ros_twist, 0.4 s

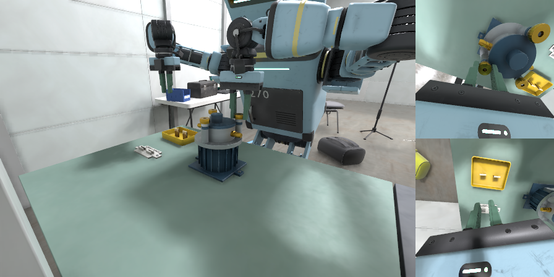R 429 -297 220, -1 0 -100, -30 95 0, 18. L 440 50 174, 1 -1 -100, 22 -97 1, 27. Base. Camera 915 335 311, -71 -61 -36, -65 76 -1

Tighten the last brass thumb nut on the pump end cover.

right_twist: {linear: {x: 0.000, y: 0.000, z: 0.000}, angular: {x: 0.00, y: 0.00, z: 0.00}}
right_gripper: {position: 0.018}
left_twist: {linear: {x: 0.000, y: 0.000, z: -0.001}, angular: {x: -0.01, y: 0.00, z: -2.03}}
left_gripper: {position: 0.016}
cmd_vel: {linear: {x: 0.000, y: 0.000}, angular: {z: 0.000}}
